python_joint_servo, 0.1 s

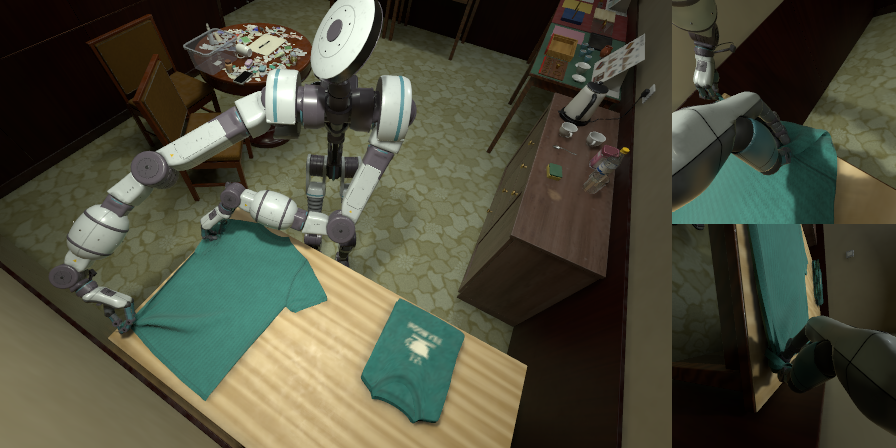R joints 80 61 -95 31 -14 74 13, 702 -741 842, 66 7 -75, -11 99 0, 0, tips 22 55 151, 33 69 155, 5 63 153. L joints 53 -17 -91 91 13 -76 42, 273 -504 822, 1 1 -100, -50 87 0, 6, tips 23 -49 150, 30 -73 152, 6 -78 152. Torso joints 518. Base. Camera 1006 -14 2012, -56 2 -83, -3 100 5
right.servo_j([1.398, 1.073, -1.664, 0.544, -0.249, 1.291, 0.232])
right.gripper.move(0.000)
right.move_thumb(0.022, 0.055, 0.151)
right.move_index(0.033, 0.069, 0.155)
right.move_middle(0.005, 0.063, 0.153)
left.servo_j([0.929, -0.299, -1.596, 1.591, 0.219, -1.332, 0.728])
left.gripper.move(0.006)
left.move_thumb(0.023, -0.049, 0.150)
left.move_index(0.030, -0.073, 0.152)
left.move_middle(0.006, -0.078, 0.152)
torso.move(0.518)
base.move(0.000, 0.000, 0.000)

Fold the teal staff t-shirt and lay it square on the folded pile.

right.servo_j([1.397, 1.070, -1.664, 0.539, -0.248, 1.294, 0.231])
right.move_thumb(0.026, 0.085, 0.135)
right.move_index(0.028, 0.043, 0.143)
right.move_middle(0.006, 0.055, 0.148)
left.servo_j([0.927, -0.299, -1.597, 1.587, 0.218, -1.328, 0.728])
left.gripper.move(0.015)
left.move_thumb(0.021, -0.042, 0.152)
left.move_index(0.030, -0.077, 0.155)
left.move_middle(0.006, -0.077, 0.153)
